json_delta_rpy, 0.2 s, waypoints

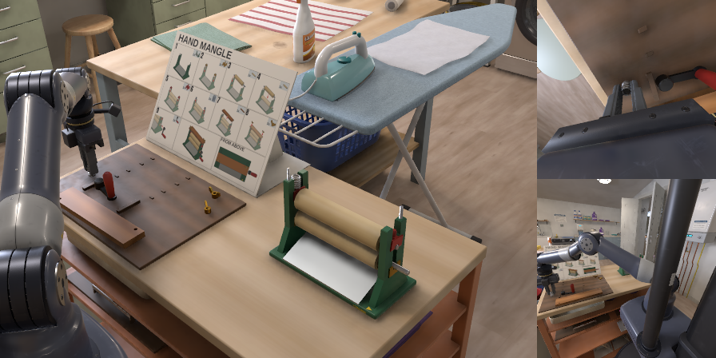R 463 520 31, 0 0 -100, -10 -100 0, 18. Base. Camera -169 -763 860, 58 60 -55, 70 -71 -4

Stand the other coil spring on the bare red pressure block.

{"arm": {"position": {"x": 0.0, "y": 0.0, "z": 15.0}, "rotation": {"roll": 0.0, "pitch": 0.2, "yaw": 0.6}, "grip": 0.00}}
